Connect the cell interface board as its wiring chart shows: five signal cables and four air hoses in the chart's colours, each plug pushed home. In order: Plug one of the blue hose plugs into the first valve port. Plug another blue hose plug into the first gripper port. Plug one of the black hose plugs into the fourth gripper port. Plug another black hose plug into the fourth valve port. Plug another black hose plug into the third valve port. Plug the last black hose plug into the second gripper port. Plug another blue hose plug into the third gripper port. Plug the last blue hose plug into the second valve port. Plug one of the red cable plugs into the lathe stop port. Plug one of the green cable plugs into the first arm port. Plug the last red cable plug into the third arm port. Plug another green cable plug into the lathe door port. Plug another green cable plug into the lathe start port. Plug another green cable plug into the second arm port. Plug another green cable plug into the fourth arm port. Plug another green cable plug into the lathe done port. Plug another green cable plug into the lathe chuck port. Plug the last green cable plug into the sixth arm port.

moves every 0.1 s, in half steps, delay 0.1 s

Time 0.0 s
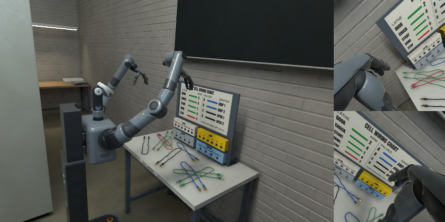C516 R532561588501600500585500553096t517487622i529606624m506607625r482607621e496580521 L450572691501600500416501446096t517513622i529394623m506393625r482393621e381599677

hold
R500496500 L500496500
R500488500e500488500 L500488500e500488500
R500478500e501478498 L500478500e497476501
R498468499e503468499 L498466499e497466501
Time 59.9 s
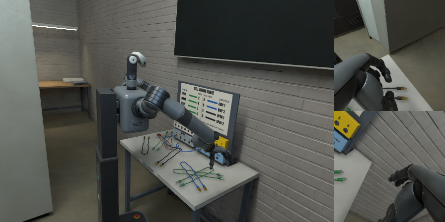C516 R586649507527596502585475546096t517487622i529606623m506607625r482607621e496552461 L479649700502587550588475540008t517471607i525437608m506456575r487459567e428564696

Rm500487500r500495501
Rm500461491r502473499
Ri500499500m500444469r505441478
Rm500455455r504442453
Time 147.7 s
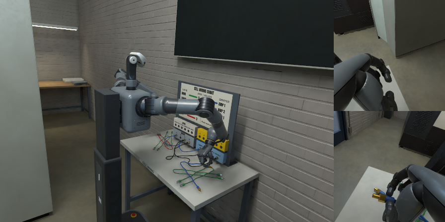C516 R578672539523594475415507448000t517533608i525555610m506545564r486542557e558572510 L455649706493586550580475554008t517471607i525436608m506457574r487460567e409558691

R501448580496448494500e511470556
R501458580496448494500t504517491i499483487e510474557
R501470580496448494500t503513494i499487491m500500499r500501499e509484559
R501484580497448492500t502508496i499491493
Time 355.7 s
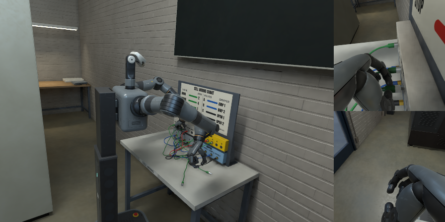C516 R557649493538586465414519453008t517529607i525564609m506544575r487540567e513561469 L548668678539589524580480443000t514466608i525445610m506455564r486456556e487568676

L510496506
L514496508
L518498509t509480488
L520498510
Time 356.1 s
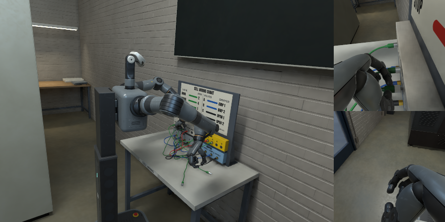C516 R556649493538586465414519453008t517529607i525564609m506544575r487540567e513561469 L549668679539589524580480443000t513466608i525445610m506455564r486456556e488569676

L520498510
Lt508481489i499518487
hold
hold
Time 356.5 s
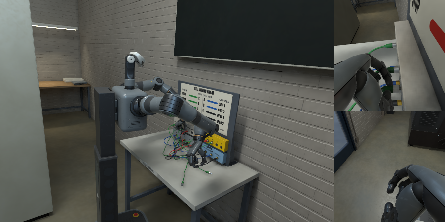C516 R556649493538586465414519453008t517529607i525564609m506544575r487540567e513561469 L550668679539589524580480444000t512465608i525445610m506455564r486456556e488569675

hold
hold
L517498511
L518500513
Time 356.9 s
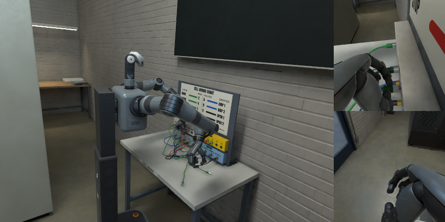C516 R556649493538586465414519453008t517529607i525564609m506544575r487540567e513561469 L550668679539589524580480444000t512465608i525444610m506455564r486456556e488569676

L519500512
L520500510
L519500505
L518498503
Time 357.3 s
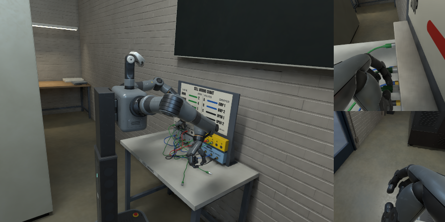C516 R556649493538586465414519453008t517529607i525564609m506544575r487540567e513561469 L550668680539589524580480443000t512465607i525444610m506455564r486456556e488570675

L514496503
L512494507
L512496509
L509500510
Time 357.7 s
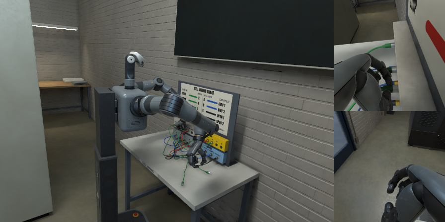C516 R556649493538586465414519453008t517529607i525564609m506544575r487540567e513561469 L551668680539589524580480444000t512465607i525444610m506455564r486456556e488570675

L512502509
L513504505
L515502506
R505502504 L514498508
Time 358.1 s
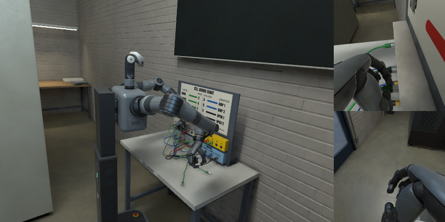C516 R556649493538586465414519453008t517529607i525564609m506544575r487540567e513561469 L551668680540589524580480443000t512465607i525444610m506455564r486456556e488570675

hold
R504502501
hold
R504500501
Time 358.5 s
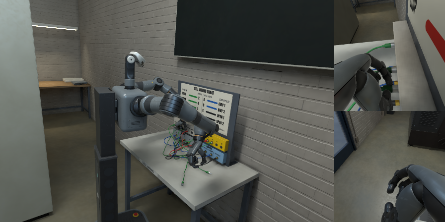C516 R556649493538586465414519453008t517529607i525564609m506544575r487540567e513561469 L551668680539589524580480443000t512465607i525444610m506455564r486456556e488570675

L512498507
L509498504
L504498501
L498498499
L496498499
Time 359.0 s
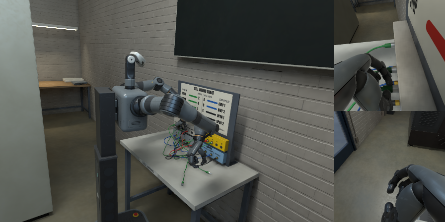C516 R557649493538586465414519453008t517529607i525564609m506544575r487540567e513561469 L550668680540588524580479443000t512465607i525444610m506455564r486456556e488570676

L497498497
L497498497t508484490i499518487
L496498499t508483490
Lt508482489i499519486
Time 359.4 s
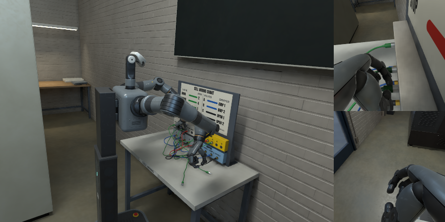C516 R557649493538586465414519453008t517529607i525564609m506544575r487540567e513561469 L550668680540589524580479443000t512465608i525445610m506455564r486456556e488569676

hold
hold
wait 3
L497500497t506486493i499514491
Lt502496498i500504497
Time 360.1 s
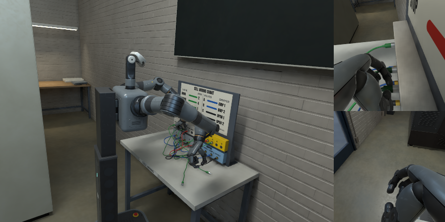C516 R557649493538586465414519453008t517529607i525564609m506544575r487540567e513561469 L550668680540589524580479443000t512465608i525445610m506455564r486456556e488569676

Lt500501500i500499500
Lt500502500
Lt500502500i500498500
Lt500503500i500497500
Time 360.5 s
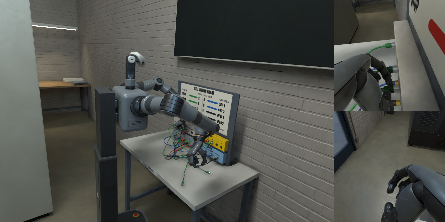C516 R557649493538586465414519453008t517529607i525564609m506544575r487540567e513561469 L550668679540589524580479443001t512467608i525444610m506455564r486456556e488569676

Lt501506500i501493500m500501502r500501502
Lt503504500i501493499m500500506r500501505
Lt504502500m500500506r500501505
Li500496499m500500506r500501505
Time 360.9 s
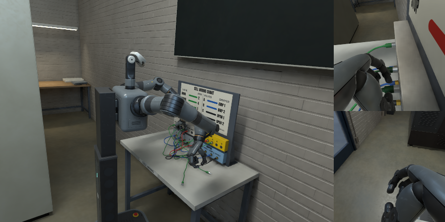C516 R557649493538586465414519453008t517529607i525564609m506544575r487540567e513561469 L550668679540589524580479443008t514471608i525438609m506456568r487458560e488569676

Lm500500505r500501504
Lt501500500m500500504r500501504
L499498502i500498501m500500503r500501503
L499496502
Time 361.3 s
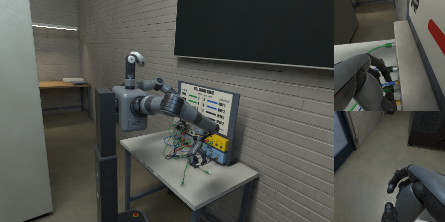C516 R557649493538586465414519453008t517529607i525564609m506544575r487540567e513561469 L550668679540589524580480443009t517471608i526436608m506456574r487459565e488569676

L497494501
L493484497
L488470493i500500501
L475456486i500501500e485458505
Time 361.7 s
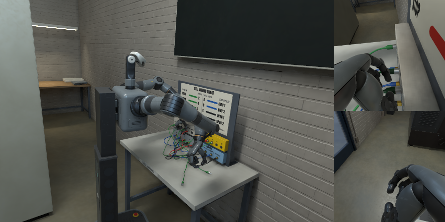C516 R557649493538586465414519453008t517529607i525564609m506544575r487540567e513561469 L549665679540589524580479443010t517471608i526435609m506456575r487459566e487568676

L460450476i500502500
L442450463
L433456453
L439464457
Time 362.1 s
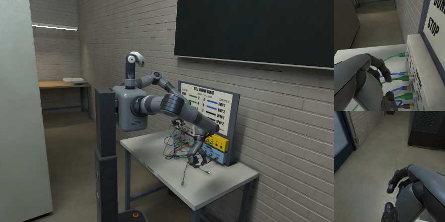C516 R557649493538586465414519453008t517529607i525564609m506544575r487540567e513561469 L539655673540588524579479443009t517471608i525436609m506456575r487459566e482558679

L454474469
R500500500 L476486484
L493496495
hold
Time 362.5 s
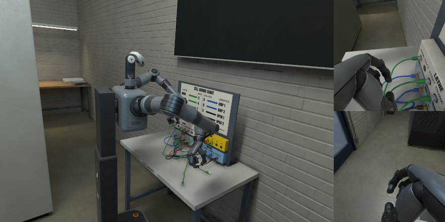C516 R557649493538586465414519453008t517529607i525564609m506544575r487540567e513561469 L531650667540588524579479443009t517471608i525436609m506456575r487459566e478552680

hold
B500500499
B500500490
B500500474
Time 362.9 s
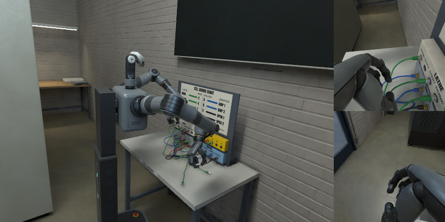C516 R557649493538586465414519453008t517529607i525564609m506544575r487540567e513561469 L531650667540589524580479443009t517471608i525436609m506456575r487459566e478552680

R499500497 L501500498 B500500456
L502498494 B500500442
R498502493 B500500435
L501498496 B500500433
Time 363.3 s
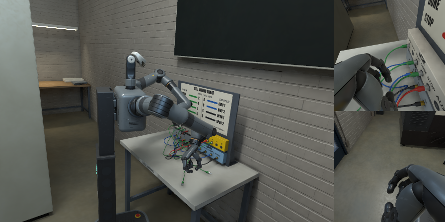C516 R545649477533586460408519465008t517529607i525564609m506544575r487540567e501561461 L544650653543589518571479433009t517471608i525436609m506456575r487459566e490552675

B500500436
B500500443
B500500456
R501498503 B500500472
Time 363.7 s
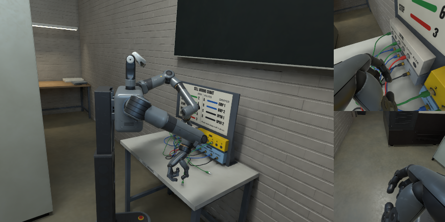C516 R525649459525586455403519483008t517529607i525564609m506544575r487540567e478561451 L557650632545589510557480421009t517471608i525436609m506456575r487459566e509552662

L499500504 B500500489
R502498505 L498500506
R502498505
hold
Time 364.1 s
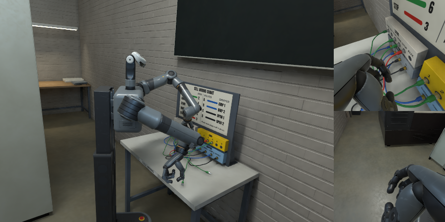C516 R522649456523586454403519486008t517529607i525564609m506544575r487540567e472561449 L559650628546589508555480419009t517471608i525436609m506456575r487459566e514552659

hold
hold
hold
hold
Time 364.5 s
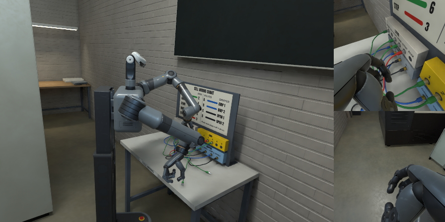C516 R522649456523586454403519486008t517529607i525564609m506544575r487540567e473561449 L559650628546589508555480419009t517471608i525436609m506456575r487459566e514552659

hold
L504502478501512503500t500503500i500496500
L508504452503526503500
L514506430505536504500
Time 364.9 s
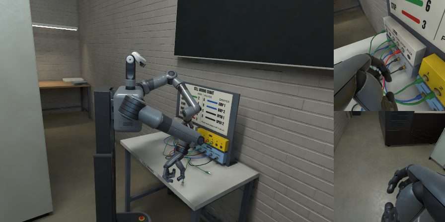C516 R522649457523586454403519486008t517529607i525564609m506544575r487540567e473561449 L559651625545589506550481415011t517473608i526434609m506456575r487459566e514552658

L517508417504544506500
L520512414503548508500
L522514416504548506500
L526520422506548507500
